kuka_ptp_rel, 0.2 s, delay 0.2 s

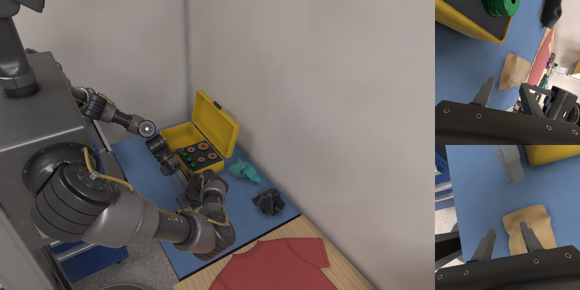R joints 43 7 -77 73 -54 -29 40, 429 57 76, 0 42 -91, 100 -1 0, 49. L joints 27 37 -61 74 -35 13 109, 463 166 68, 20 -78 -59, 12 -58 81, 49. Torso joints 931. Base. Camera 88 -672 1072, 41 64 -65, 85 -52 3

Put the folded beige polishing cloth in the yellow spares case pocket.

R: PTP_REL {A1 -0.10, A2 0.08, A3 -0.04, A4 0.19, A5 0.06, A6 -0.11, A7 0.03}
L: PTP_REL {A1 -0.03, A2 0.03, A3 0.02, A4 0.08, A5 0.01, A6 -0.03, A7 0.01}
